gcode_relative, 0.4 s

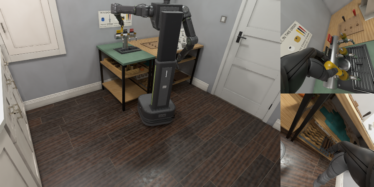R 164 -299 660, -7 -19 -98, 99 13 -10, 81, tips 13 -10 103, 18 89 104, 3 90 105, -11 90 102, -24 88 86. L 579 352 1078, -1 1 -100, -84 54 2, 17, tips 26 -26 103, 20 -58 105, 4 -52 104, -8 -34 50, -18 -33 45. Base. Camera -1615 747 1515, 80 -25 -55, -27 -96 5

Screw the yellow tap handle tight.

T1 G91 G1 X-0.6 Y-0.9 Z-0.2
T2 G91 G1 X-1.6 Y-1.2 Z1.3 A0.1 B-0.2 C-0.7 S0.0
T2 M100 (thumb) -3.3 0.3 -0.5
T2 M100 (index) 1.1 -2.4 0.4
T2 M100 (middle) -0.5 2.2 -2.3
T2 M100 (ring) 0.8 -0.9 -1.2
T2 M100 (little) -0.5 -1.0 -1.0
